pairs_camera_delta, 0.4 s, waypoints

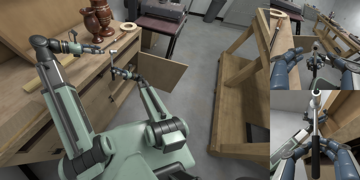R -151 -135 627, -76 -13 -63, -49 -51 71, 13, tips 0 -14 145, 12 18 144, -12 15 146. L -206 -229 530, 83 -13 54, 53 48 -69, 63, tips 0 41 146, 12 -40 146, -12 -40 146. Camera 967, 0 -53 -85

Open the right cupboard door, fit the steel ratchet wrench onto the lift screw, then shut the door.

R: position x=-4 y=-1 z=-5 rotation rx=+0.3 ry=-1.4 rz=+0.0 grip=-13 thumb thumb_x=+0 thumb_y=+27 thumb_z=-15 index index_x=+0 index_y=-18 index_z=-7 middle middle_x=+0 middle_y=-27 middle_z=-13 | L: position x=+6 y=+3 z=+1 rotation rx=-1.1 ry=+0.2 rz=+0.2 grip=+1 thumb thumb_x=+0 thumb_y=+0 thumb_z=+0 index index_x=+0 index_y=+0 index_z=+0 middle middle_x=+0 middle_y=+0 middle_z=+0
